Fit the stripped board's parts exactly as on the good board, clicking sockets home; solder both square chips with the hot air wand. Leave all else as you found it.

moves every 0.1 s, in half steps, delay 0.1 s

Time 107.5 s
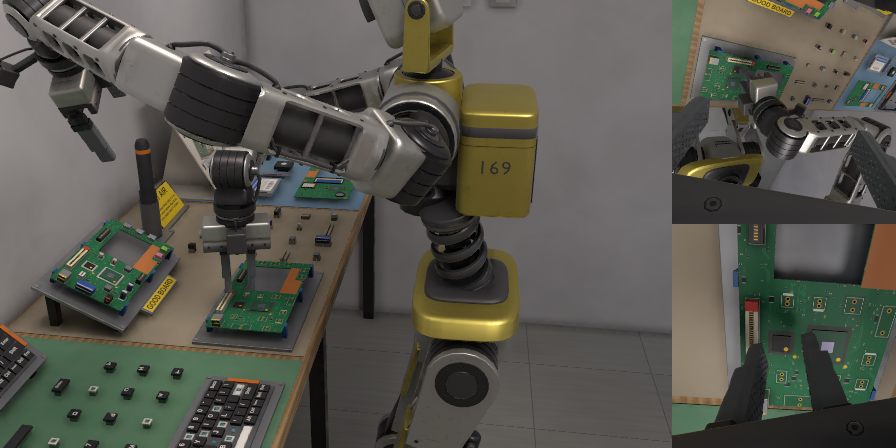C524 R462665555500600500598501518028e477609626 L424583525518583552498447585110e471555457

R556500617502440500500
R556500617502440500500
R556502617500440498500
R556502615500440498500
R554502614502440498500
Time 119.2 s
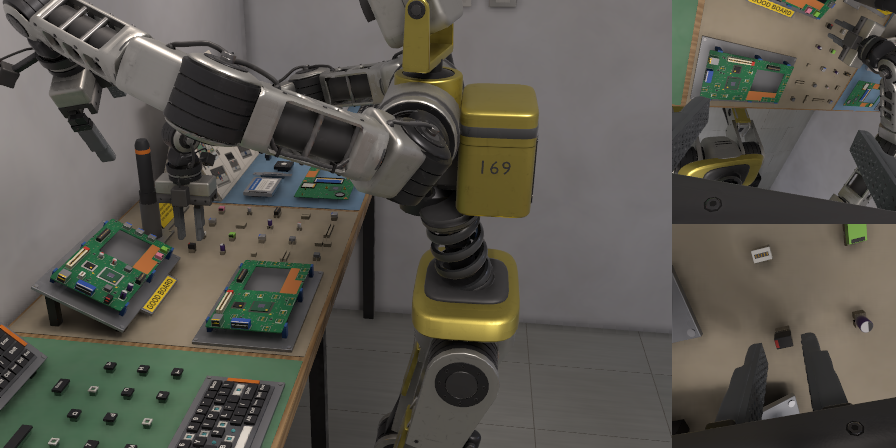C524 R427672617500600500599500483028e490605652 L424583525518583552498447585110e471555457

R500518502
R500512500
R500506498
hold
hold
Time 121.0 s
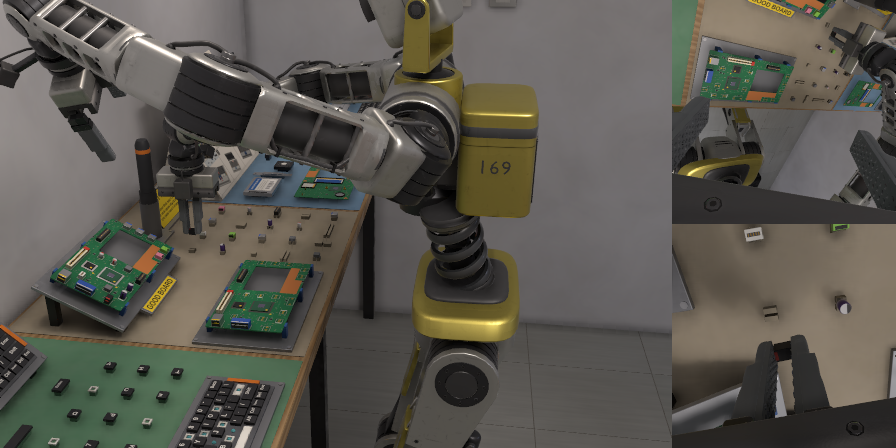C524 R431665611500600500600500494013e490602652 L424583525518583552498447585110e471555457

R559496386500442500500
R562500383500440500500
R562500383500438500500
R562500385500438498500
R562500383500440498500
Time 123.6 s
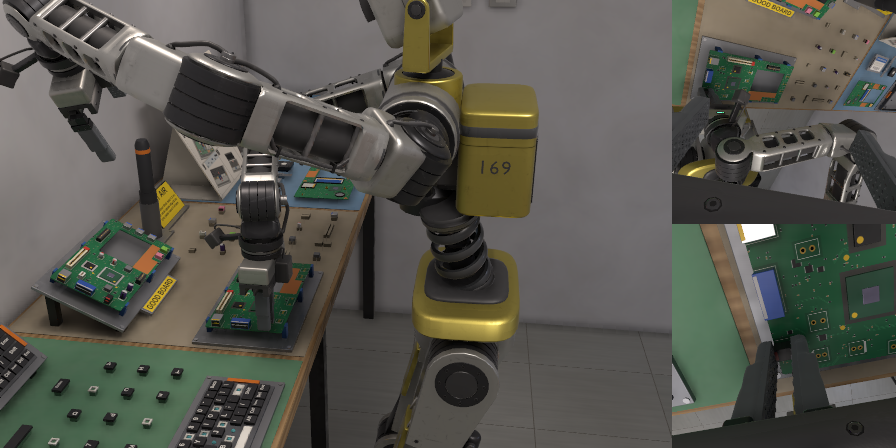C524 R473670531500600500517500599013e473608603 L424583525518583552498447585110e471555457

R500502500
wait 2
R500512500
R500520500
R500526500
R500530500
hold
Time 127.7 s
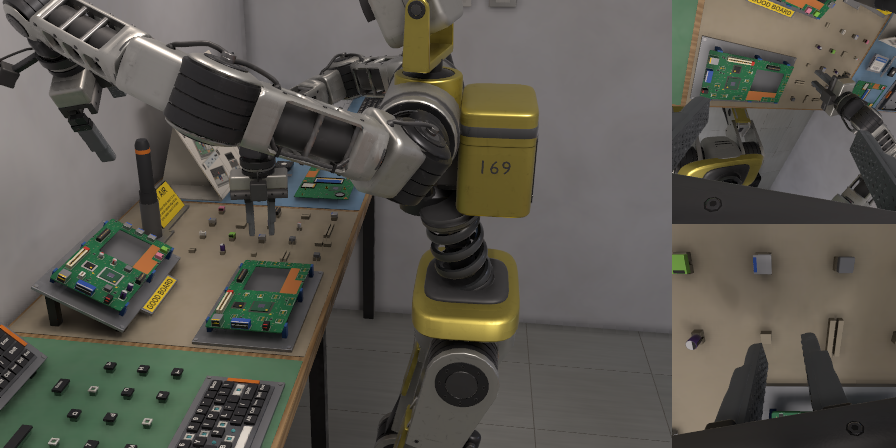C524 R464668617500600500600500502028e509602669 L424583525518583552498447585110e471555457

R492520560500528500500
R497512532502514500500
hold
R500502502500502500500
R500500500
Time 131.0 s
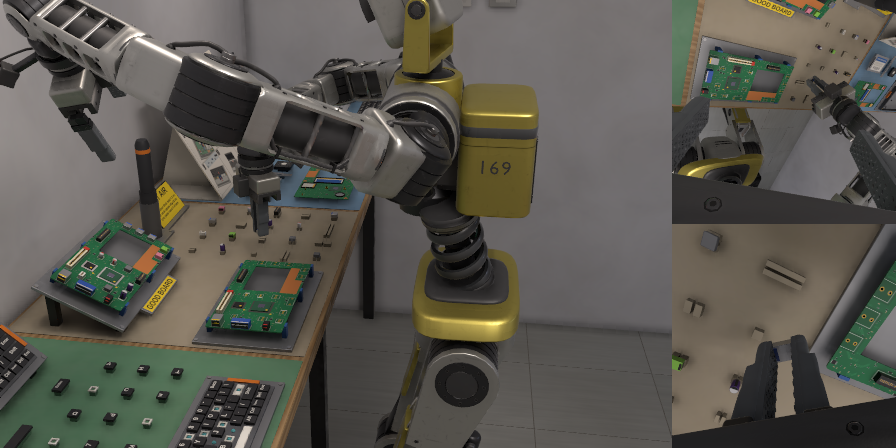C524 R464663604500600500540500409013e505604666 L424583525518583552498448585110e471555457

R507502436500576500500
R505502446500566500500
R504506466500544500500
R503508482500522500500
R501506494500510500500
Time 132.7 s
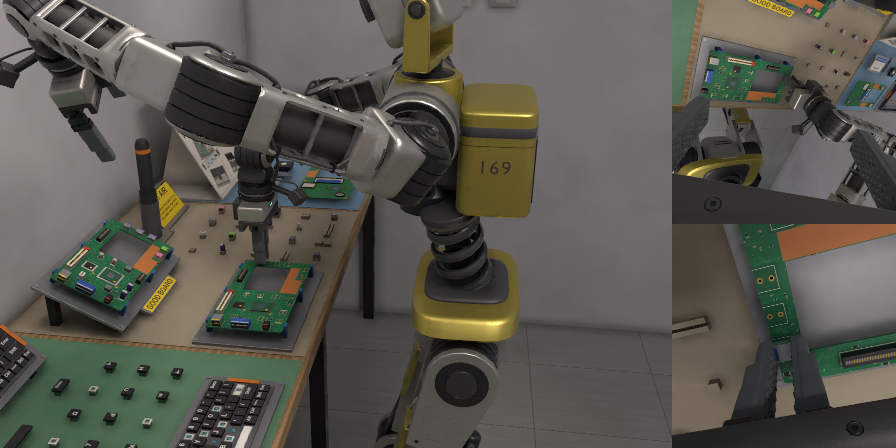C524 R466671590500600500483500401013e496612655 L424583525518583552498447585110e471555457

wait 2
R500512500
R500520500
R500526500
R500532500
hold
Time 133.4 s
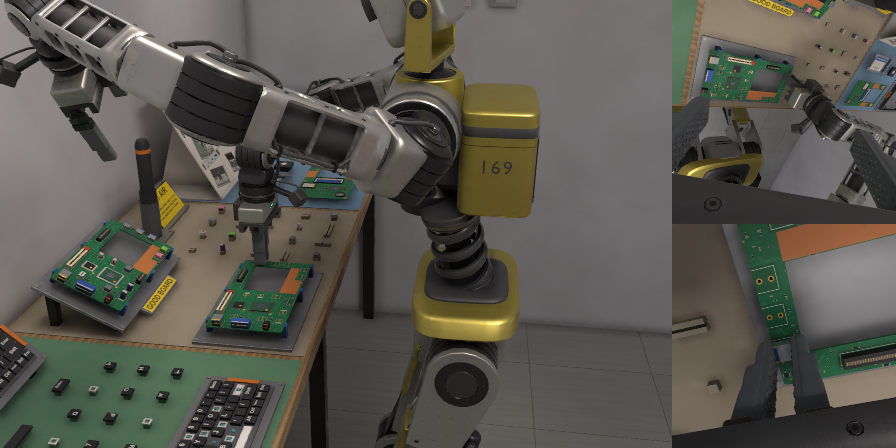C524 R466671590500600500483500401013e497613655 L425583525518583552498447585110e471555457

hold
hold
R500516500
R500506500
R500502500
R500500500
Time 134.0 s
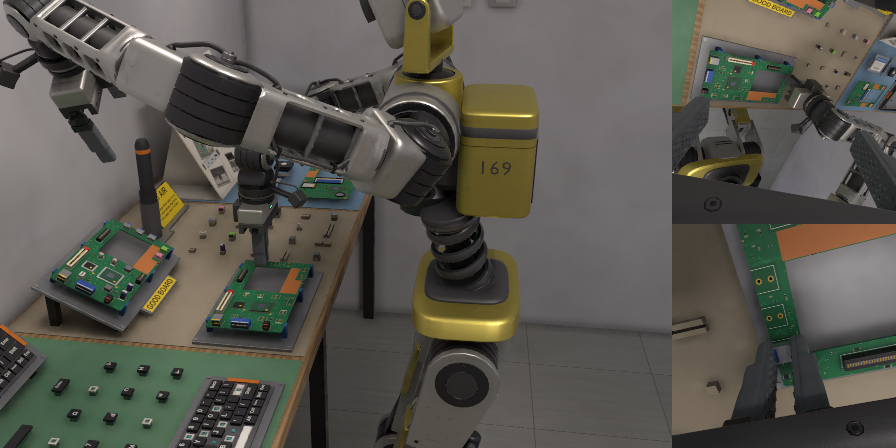C524 R466672590500600500483500401013e497613655 L424583525518583552498447585110e471555457

hold
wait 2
R500500500500500500510
R500500500500500500507
hold
hold
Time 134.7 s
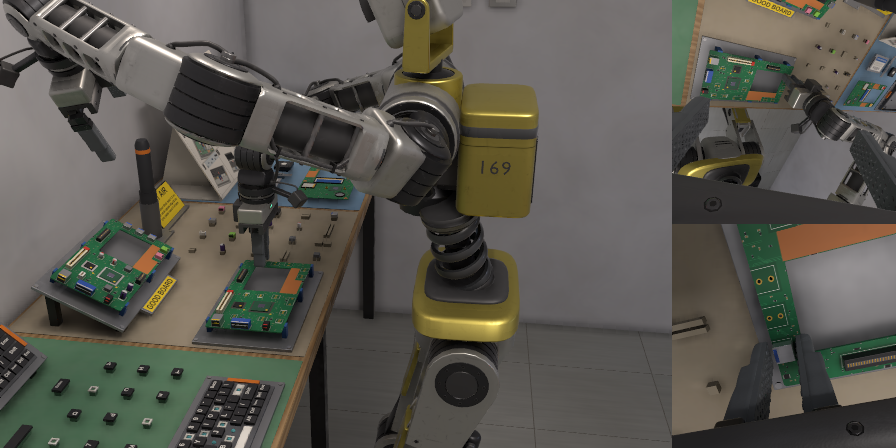C524 R466672590500600500483500401020e497613655 L424583525518583552498447585110e471555457

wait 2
R500492500
R500486500
R500486500
R502490500
hold
R500498500
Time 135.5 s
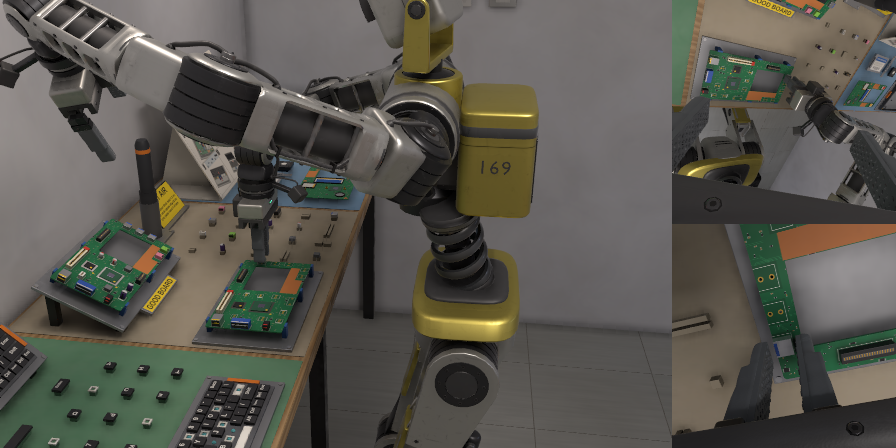C524 R466669590500600500483500401020e496612656 L424583525518583552498447585110e471555457

R500500500500500500480
hold
hold
hold
hold
hold
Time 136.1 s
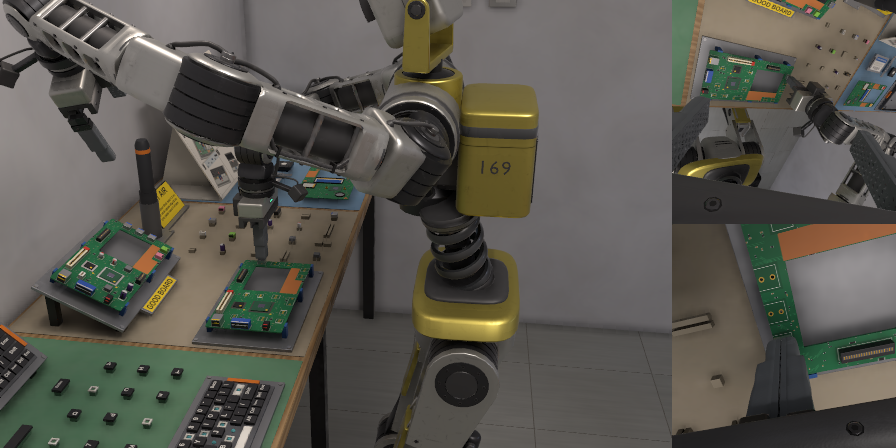C524 R466669590500600500483500401000e496612656 L424583525518583552498447585110e471555457

hold
R500506500
R500512500
R500516500
R500520500
R500528500
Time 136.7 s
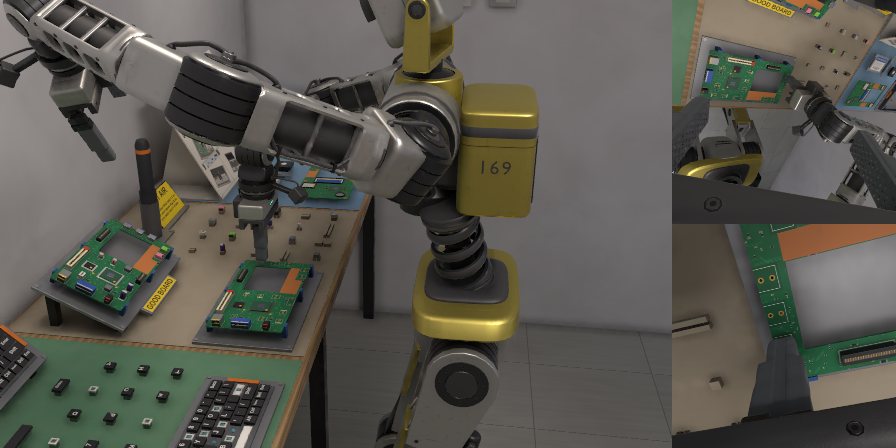C524 R466670590500600500483500401000e497612656 L424583525518583552498447585110e471555457

R500536500
hold
hold
hold
R500526500
R500516500
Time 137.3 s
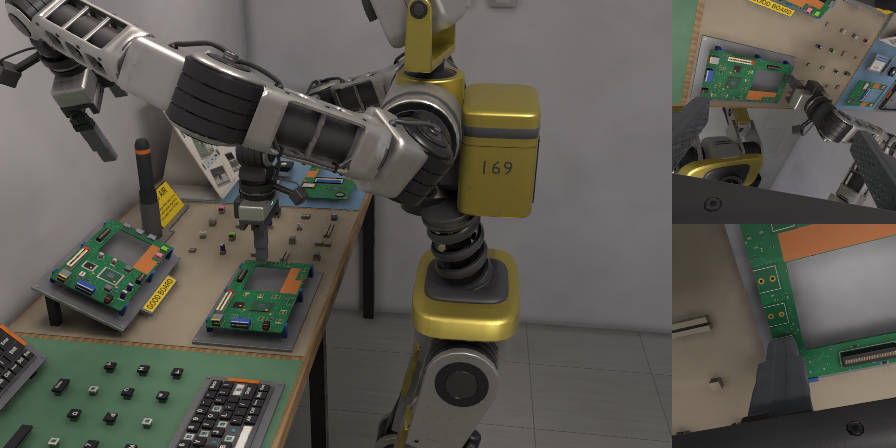C524 R466670591500600501483500401000e497613656 L425583525518583552498447585110e471555457

R498494502498498500500
R495474507498494500528
R486470526500480500500
R474480546500464500500
R460492572500446500500
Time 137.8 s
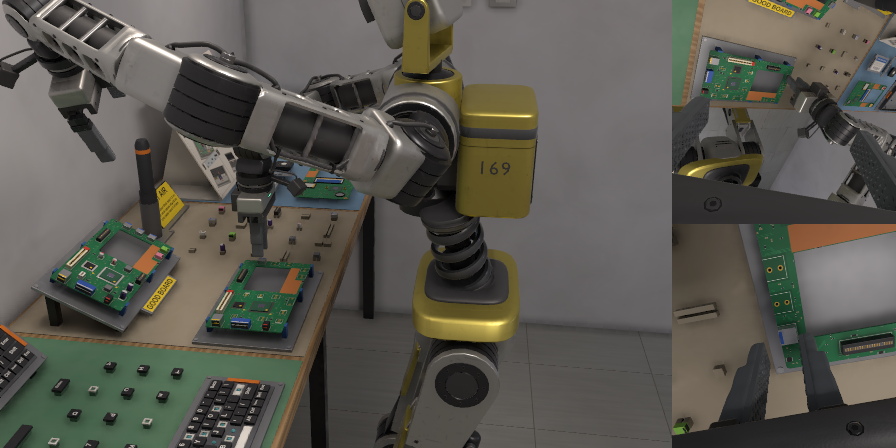C524 R465666593500600500490500401028e497610657 L424583525518583552498447585110e471555457

R448498591500432500500
R444502602500424500500
R442500604500420502500
R442502606500418502500
R442504606500418500500
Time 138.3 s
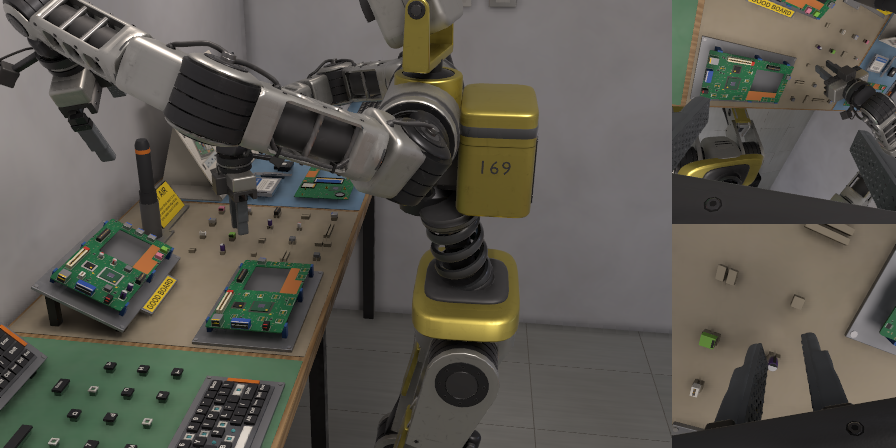C524 R452665617500600500549500413028e504604665 L424583525518583552498447585110e471555457

R442512604500420500500
R445520600500422500500
R451524589502430500500
R460526572502442502500
R474520546500462502500
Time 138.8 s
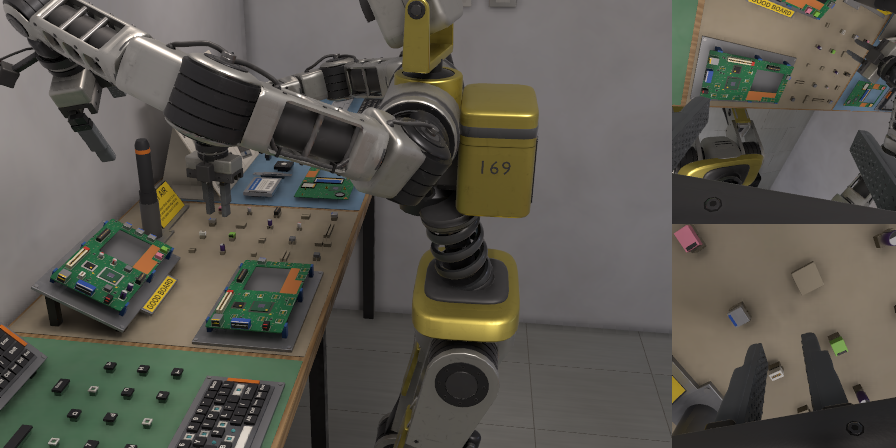C524 R437669644501600500593499464028e504602666 L424583525518583552498447585110e471555457

R486512522500480500500
R495504507502490500500
hold
hold
hold
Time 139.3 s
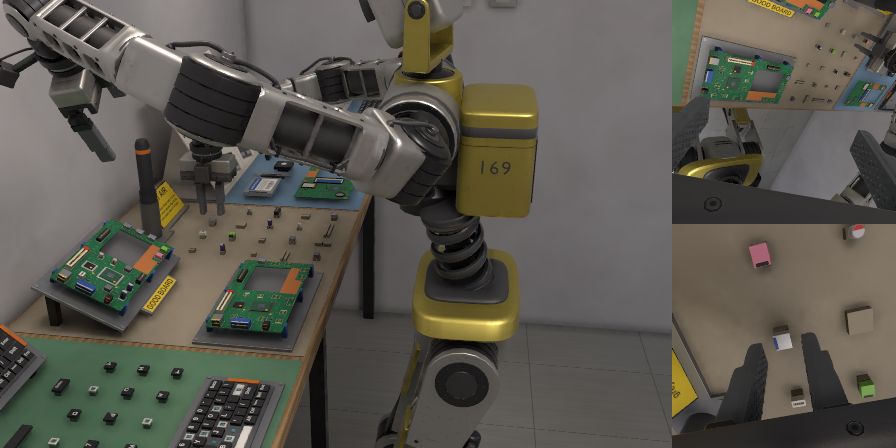C524 R433672650500600500599500484028e503603664 L424583525518583552498447585110e471555457

hold
R498510500
R498518502
R500522502
R500518500
R500510500
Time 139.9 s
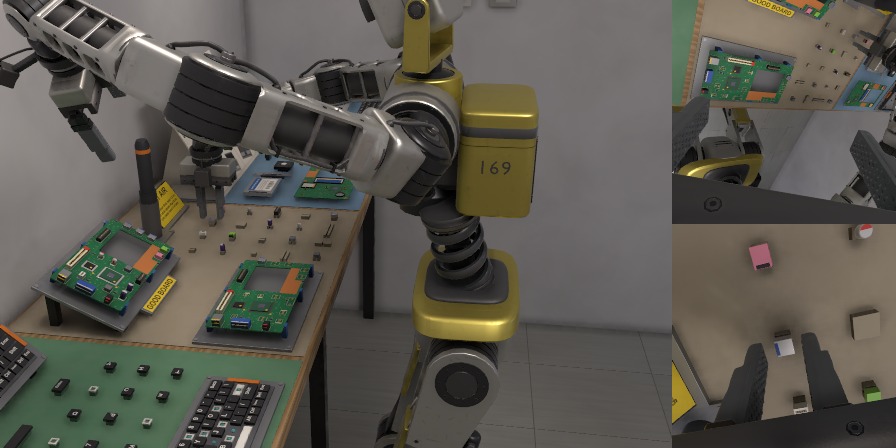C524 R433675651500600500599500483028e502604664 L424583525518583552498447585110e471555457

R500504500
hold
R500500500500500500472
R500500500
hold
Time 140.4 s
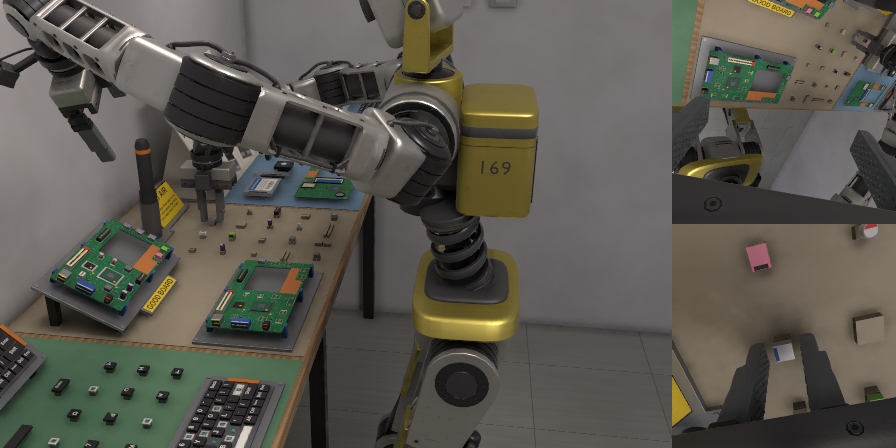C524 R433676650500600500599500483013e502605663 L424583525518583552498447585110e471555457

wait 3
R500490500
R502478498500502500500
R508454487500510500500
R517440470500522500500e513470516
R536448443500542500500
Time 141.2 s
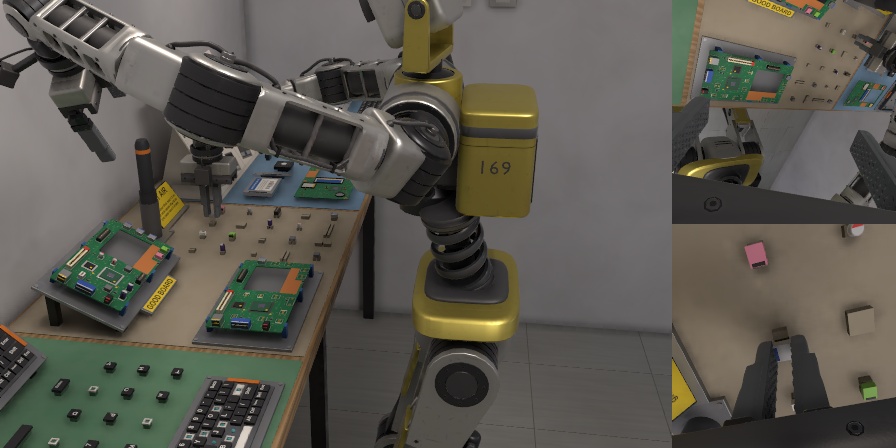C524 R434671649500600500598500480013e503603664 L424583525518583552498447585110e471555457

R555468416498562500500
R566486397498576500500
R573496388498582498500
R574500385500586498500
R574502385500586500500
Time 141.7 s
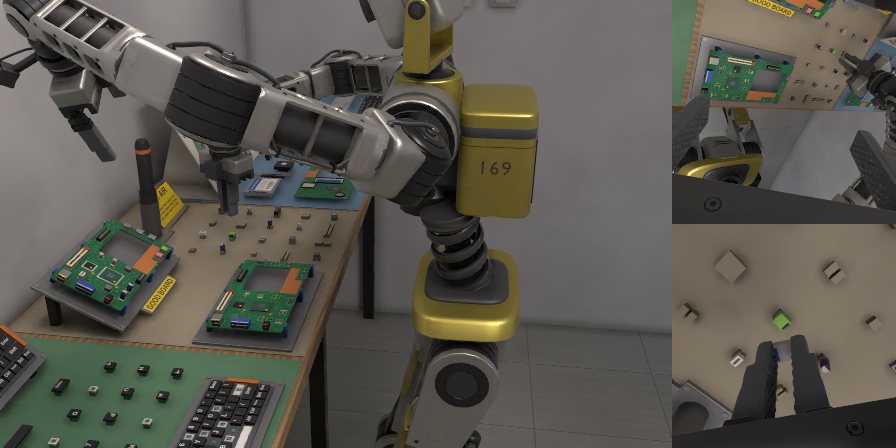C524 R448663627500600500572500431013e507600668 L424583525518583552498447585110e471555457

R574502385498586500500
R573500388498586500500
R565500399500578500500
R555504414500566498500
R536506443498544498500e474516471
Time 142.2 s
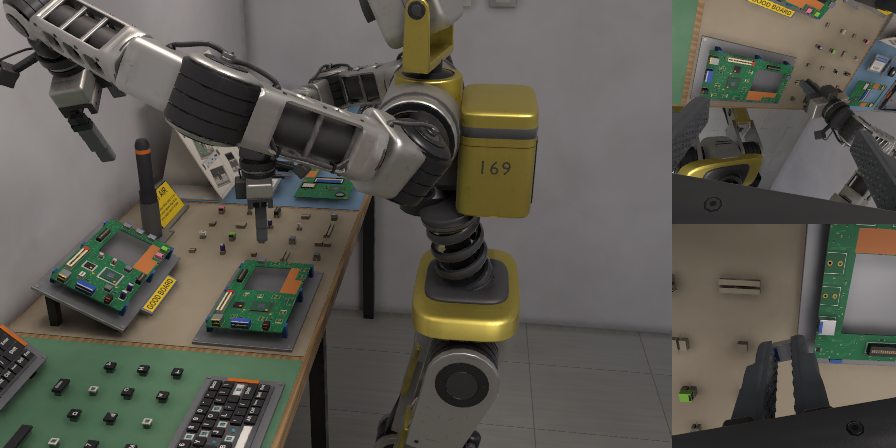C524 R467663598499600500505501400013e501607661 L424583525518583552498448585110e471555457

R519508471498524500500
R506504489
hold
R500500500
hold
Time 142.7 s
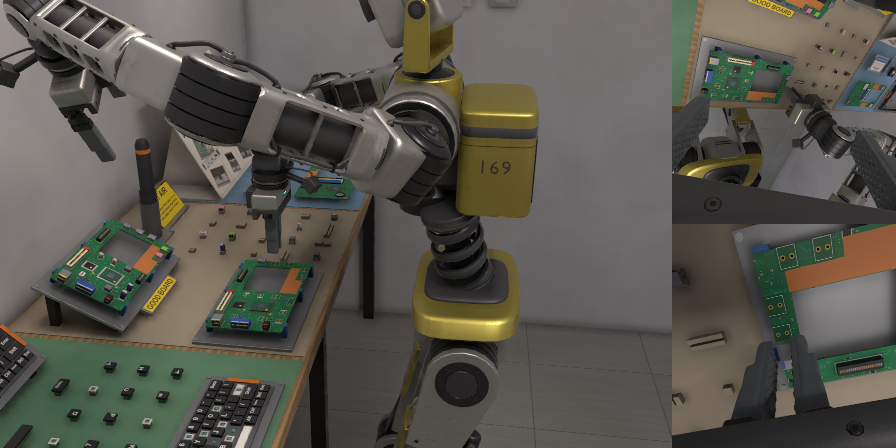C524 R472664589500600500483500401013e497610657 L424583525518583552498447585110e471555457

hold
R500512502
R500522502
R500524500
R500520500
R500516500
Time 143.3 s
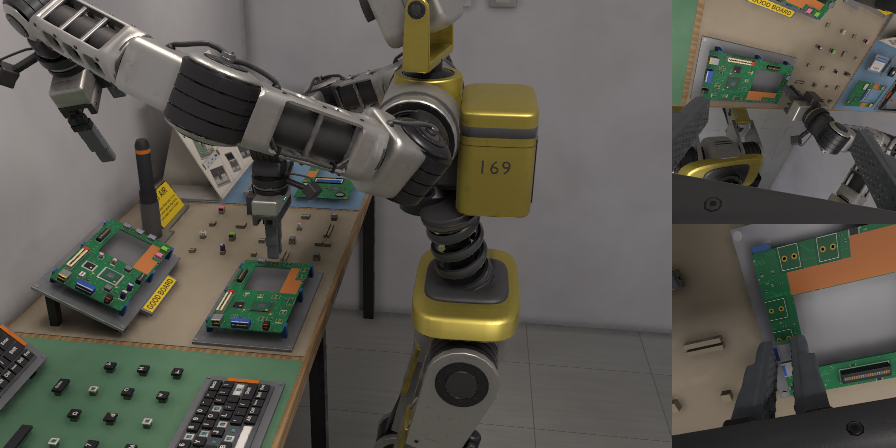C524 R472668589500600500483500401013e498611657 L424583525518583552498447585110e471555457

R500512500
R500508500
R500506500
hold
hold
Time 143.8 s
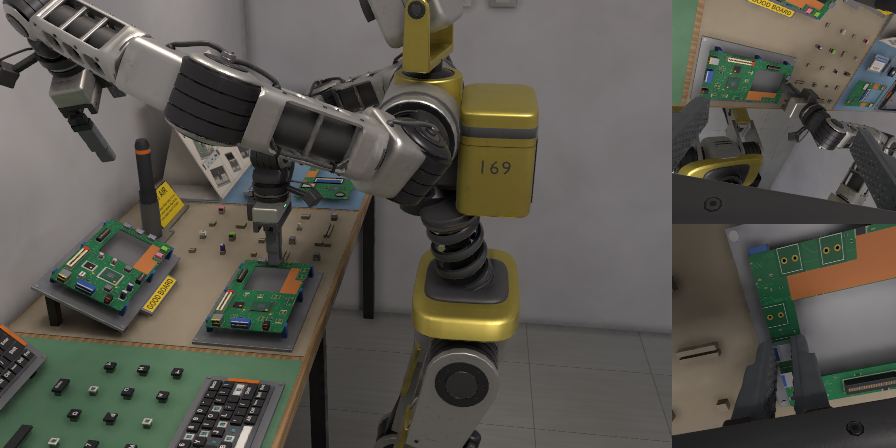C524 R472671589500600500483500401013e498613657 L424583525518583552498447585110e471555457

R500502500500502500510
R500502500500502500507
hold
hold
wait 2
R500492500
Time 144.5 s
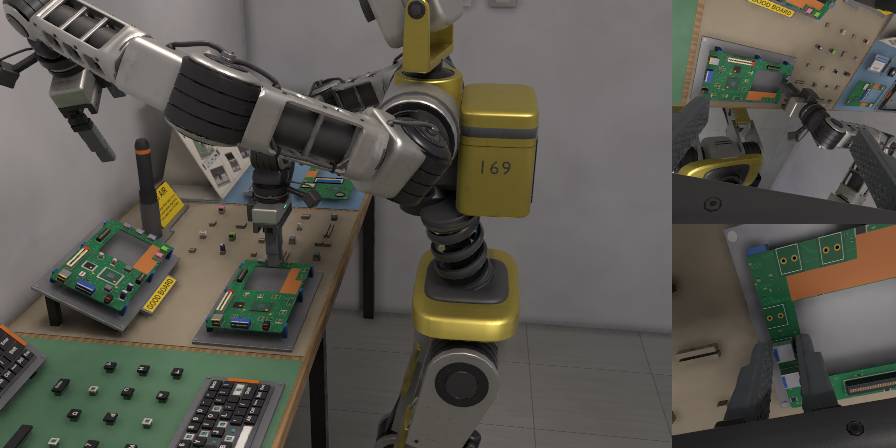C524 R472671589500600500483500402020e498613657 L424583525518583552498447585110e471555457

R500486500
R500488500
R500492500
R500496500
hold
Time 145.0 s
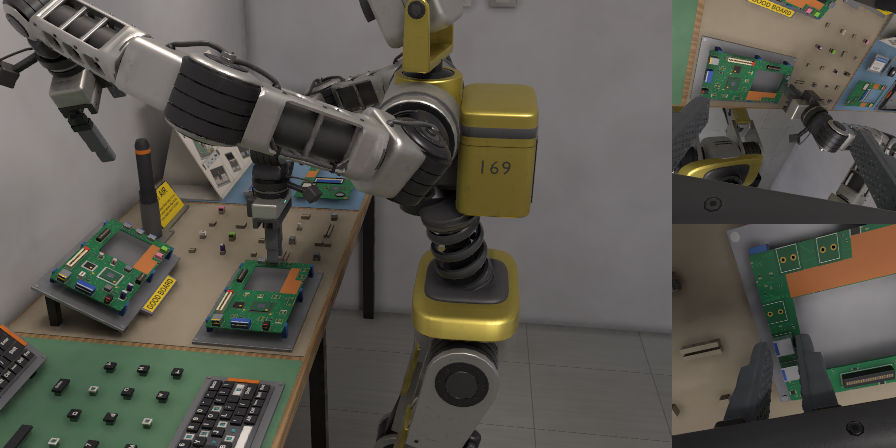C524 R472669589500600500483500402020e498612657 L424583525518583552498447585110e471555457

R500500500500498500480
hold
hold
hold
R500502500
R500506500
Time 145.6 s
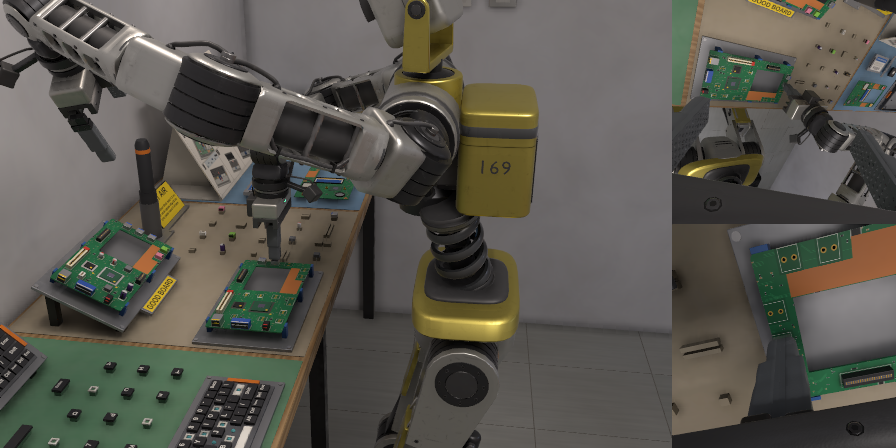C524 R472669589500600500483500401000e498612657 L424583525518583552498447585110e471555457

R500510500
R500516500
R500520500
R502528500
R502534500
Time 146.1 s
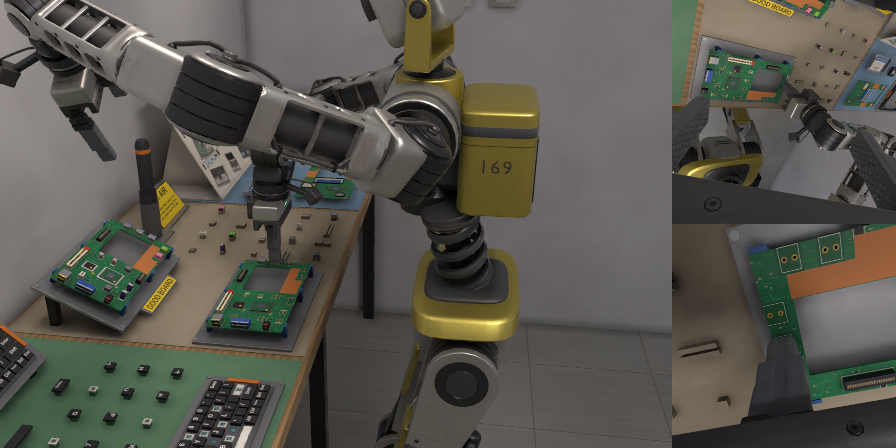C524 R472670589499600500484500401000e498612657 L424583525518583552498447585110e471555457

R500534500
hold
hold
R500526500500502498500
R502514500
R502494502500498498500
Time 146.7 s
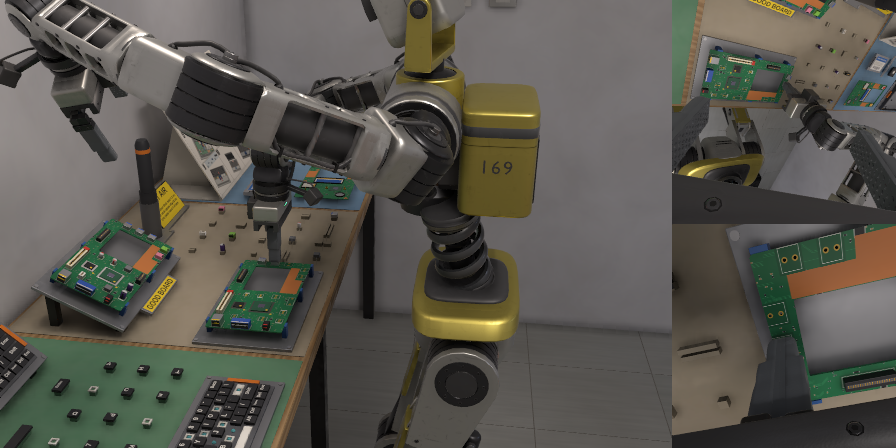C524 R472670589499600500483500401000e498613657 L425583525518583552498447585110e471555457

R505474509498494500528
R512470528498480500500
R522480552500464500500
R533492581500446500500
R542498602500432500500
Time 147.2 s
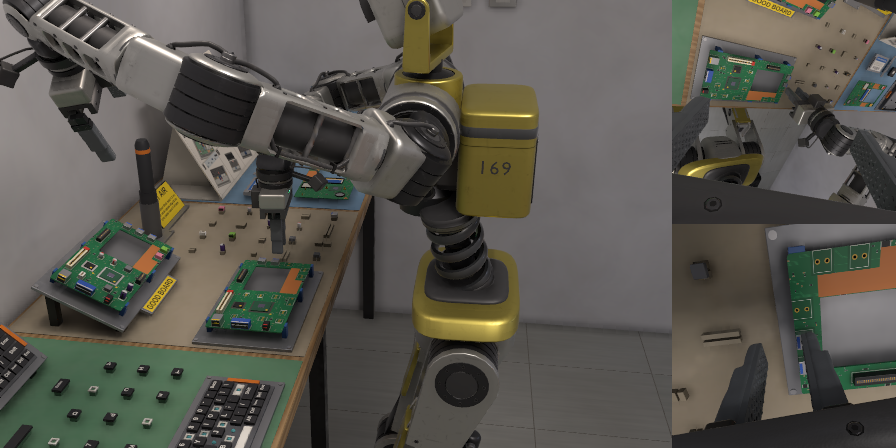C524 R475665595500600500498500400028e502609662 L424583525518583552498447585110e471555457

R548500613500424500500
R550500616500420500500
R548502615500420500500
R548504615500420500500
R548512615500420500500
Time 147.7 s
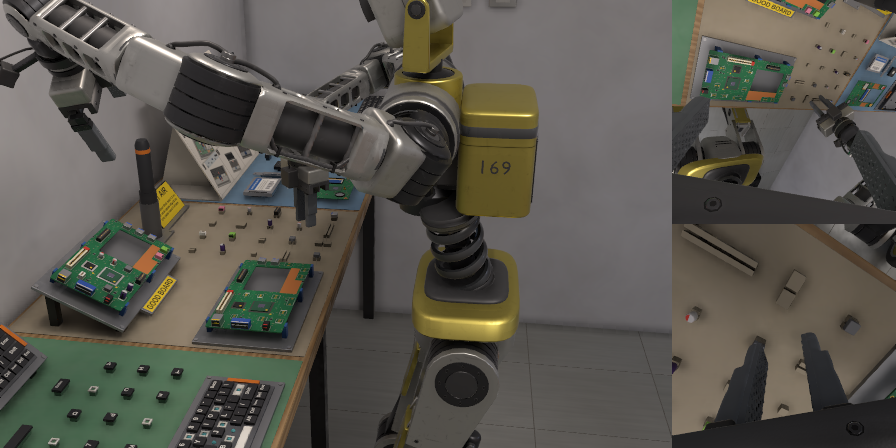C524 R487665625500600500561500421028e534597678 L424583525518583552498447585110e471555457

R548520613502420500500
R542526602502430498500
R533526583502442498500
R522520552500462500500
R512510526500480500500
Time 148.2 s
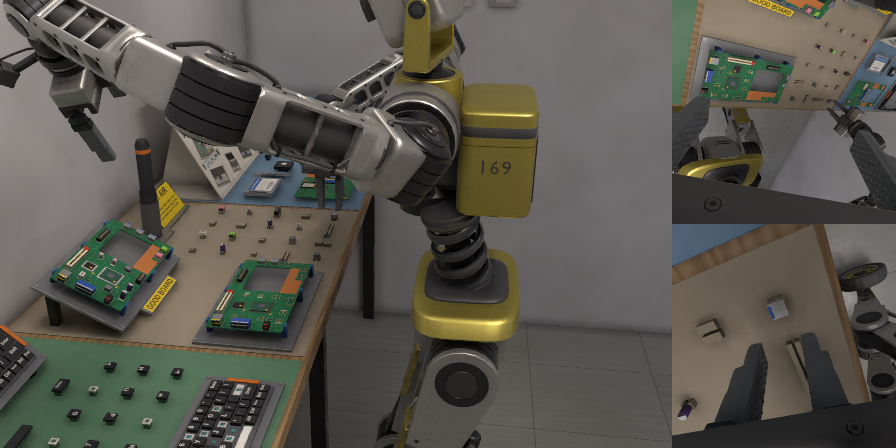C524 R498670652500600500597500474028e559586678 L424583525518583552498447585110e471555457

R505504509
hold
hold
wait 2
R500510502
R499518504
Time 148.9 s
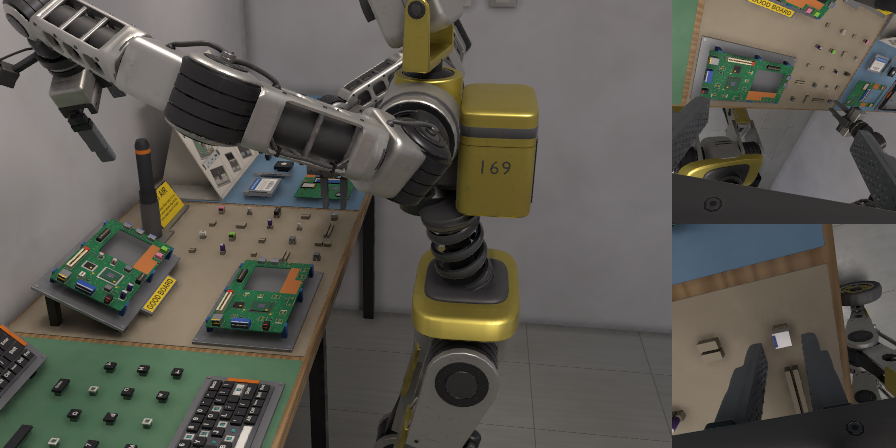C524 R500672656500600500598500483028e561585678 L424583525518583552498447585110e471555457

R500520502
R500516500
R500510500
R500506500
hold
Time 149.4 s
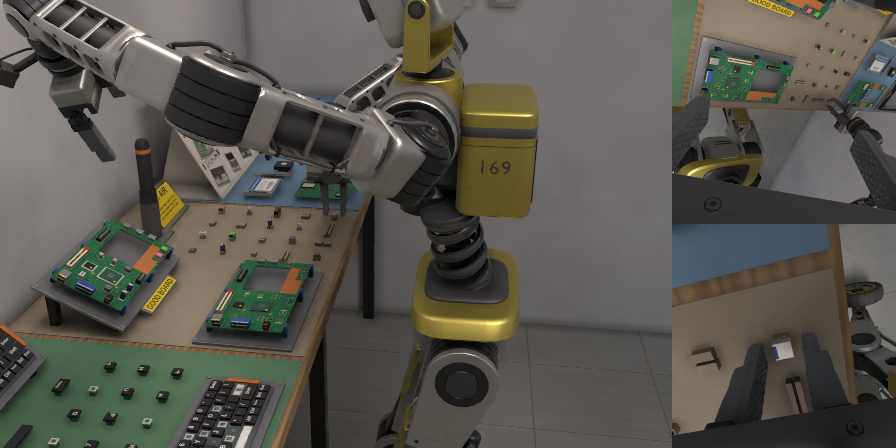C524 R500676656500600500598500483028e559586678 L424583525518583552498447585110e471555457

hold
R500500500500500500472
hold
hold
hold
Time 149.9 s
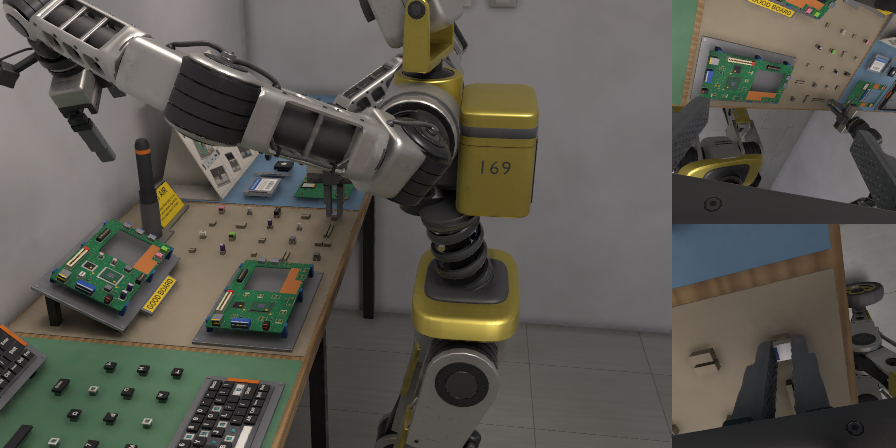C524 R500676656500600500598500483013e559587678 L424583525518583552498447585110e471555457

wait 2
R500490500
R498476498
R494456487500508500500
R491442470500520500500
R480450438500542500500
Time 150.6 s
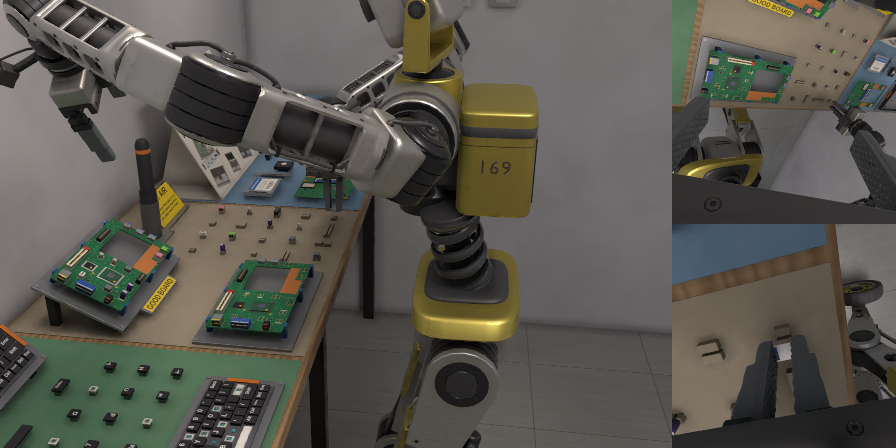C524 R499671655500600500598500481013e561586678 L424583525518583552498447585110e471555457

R471468408500562500500
R465486391500572500500
R464496385500576500500e390544504
R463500380500580500500e370546491
R461500380500582500500e364546477
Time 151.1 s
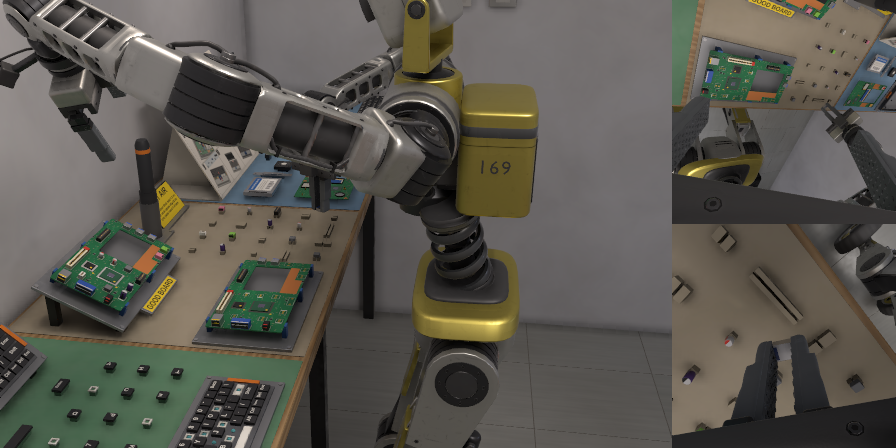C524 R492663631500600500574500433013e543593679 L424583525518584552498448585110e471555457

R462502376498584500500e361552457
R460500374500586502500e362554439
R465500383500580500500e376548427
R468502397498570500500e403538427
R478504427498550500500
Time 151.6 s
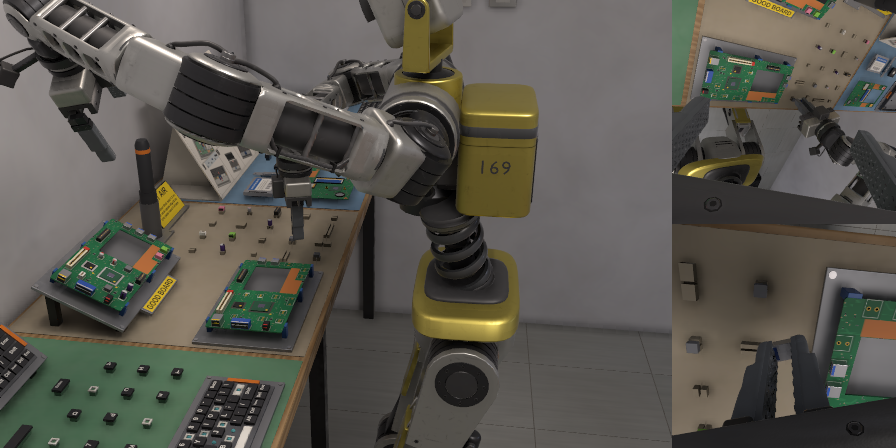C524 R482663599500600501509501400013e507606666 L424583525518584552498448585110e471555457

R489506458500528502500
R495506483500512502500
hold
hold
hold
